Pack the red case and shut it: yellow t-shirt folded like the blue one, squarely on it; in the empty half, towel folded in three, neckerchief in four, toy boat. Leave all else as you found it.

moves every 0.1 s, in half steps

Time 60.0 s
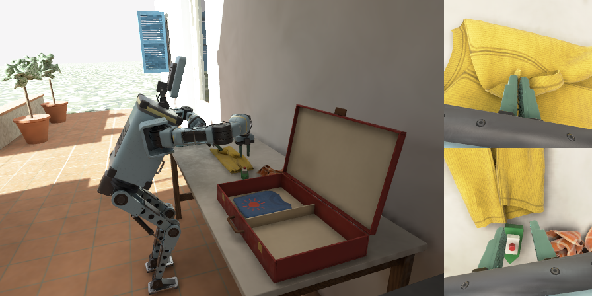C517 R528641654500600500596500529036e495585584 L495656735564575519529500404004e430598793

R499530518
R499536518
R499536518
R497540521
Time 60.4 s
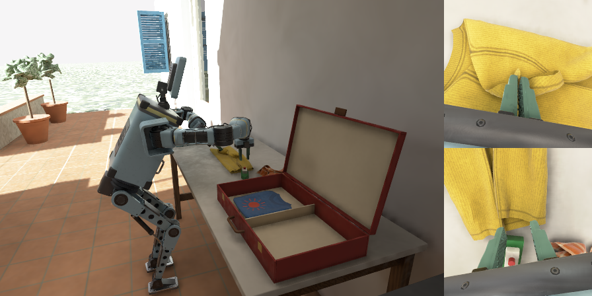C517 R527648658499600500596501528036e496589588 L495656735564575519529500404004e430599793

R499538520
R499540516
R498540512
R499540508
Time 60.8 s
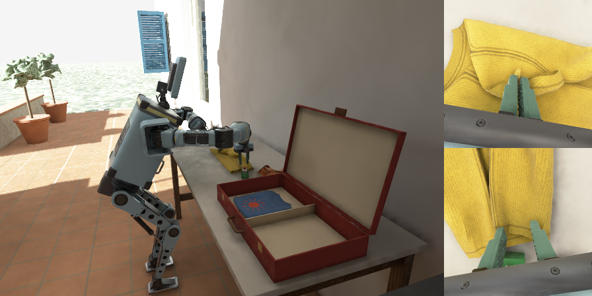C517 R527657661499600500596501528036e497593591 L495656735564575519529500404004e430599793

R499536504e501510508
R498532502
R500518500
R500508500
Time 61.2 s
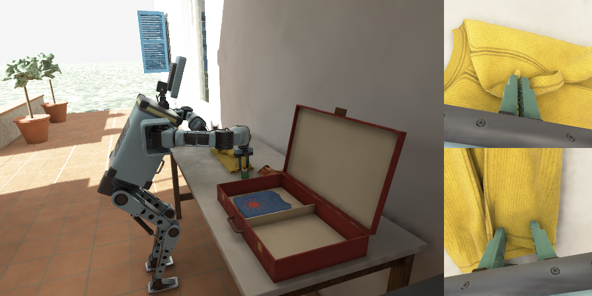C517 R527662662499600500596501528036e497595592 L495656735564575519529500404004e430598793

hold
hold
R500506500500498500494
hold
hold
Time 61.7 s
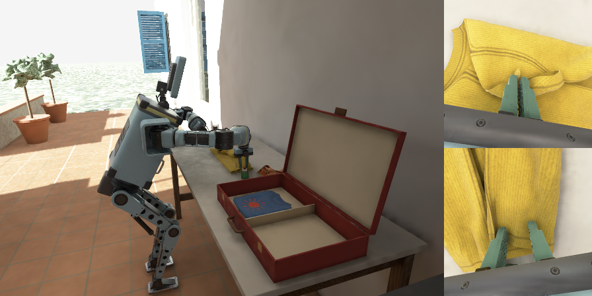C517 R527662662499600500596501529030e497595592 L495656735564575519529500404004e430598793

hold
R500506500500500500494
hold
hold
hold
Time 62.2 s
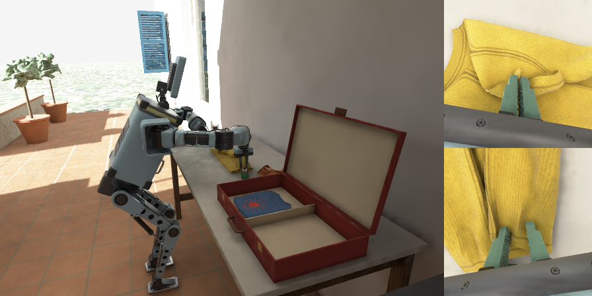C517 R527662662499600500596501529025e497595592 L495656735564575519529500404004e430598793

R502506498498500500494
hold
hold
hold
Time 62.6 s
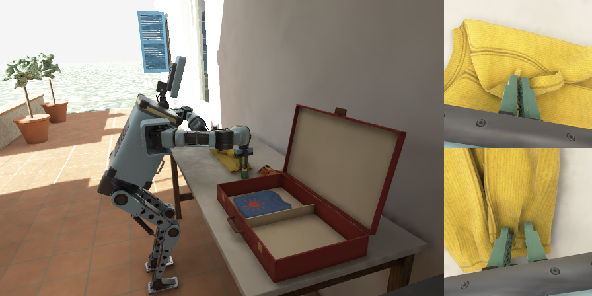C517 R527662662499600499596501529020e497595593 L495656735564575519529500404004e430598793

R500506500500500500495
hold
hold
hold
R500504498500500500494
